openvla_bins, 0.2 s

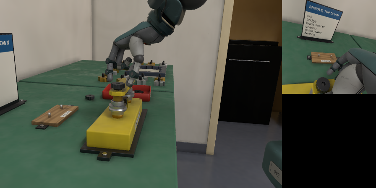R -49 -35 535, -27 96 -1, -74 -20 64, 30, tips 14 15 124, 15 77 125, 6 43 73. Camera 245, 4 -96 -26

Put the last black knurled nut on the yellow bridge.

125 117 133 130 129 126 78 128 128 128 128 128 128 128 128 128
